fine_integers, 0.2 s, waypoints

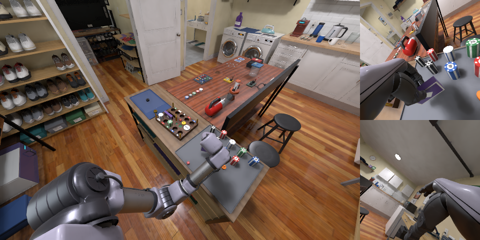R 317 -250 189, 88 0 -47, 47 0 88, 96, tips 15 -12 123, 26 105 124, 5 106 125, -16 106 122, -40 102 103. L 537 291 117, 0 0 -100, -73 -68 0, 13, tips 15 -34 124, 22 -62 125, 5 -62 125, -11 -40 60, -27 -38 54. Base. Head 59 48. Camera 200 67 759, 34 57 -75, 86 -51 0
31734,-25040,18950,15636,15602,9339,9600,1502,-1207,12306,2592,10545,12443,500,10635,12531,-1610,10621,12173,-3973,10204,10317,53654,29054,11685,-28785,12515,-60,1302,1475,-3393,12422,2180,-6202,12486,500,-6189,12520,-1146,-4037,5979,-2716,-3767,5428,0,0,0,10341,8406

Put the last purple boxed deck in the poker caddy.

31760,-25022,18948,15637,15602,9339,9600,1499,-1201,12307,2591,10539,12445,500,10631,12533,-1610,10615,12175,-3972,10200,10320,53543,31214,16285,-28619,12891,-61,0,1665,-5052,11866,2081,-5424,12231,500,-5383,12233,-1146,-4137,5679,-2716,-3867,5228,-1,3,1,10315,8414
